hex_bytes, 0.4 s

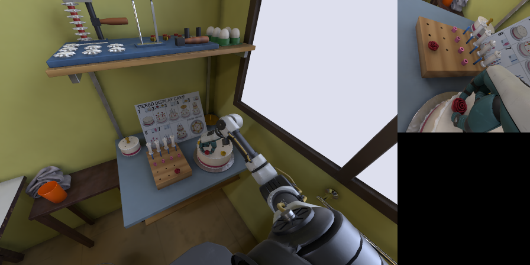R 43 578 525, 0 100 0, -98 0 22, 13, tips 16 26 124, 16 64 125, 7 45 63, -10 43 56, -22 42 51. Base. Head -32 40. Camera 699, 0 65 76, 100 0 0

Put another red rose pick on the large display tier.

7FF7FE818800800800FFF800800800800800800800800800800800800800800800800800800800800
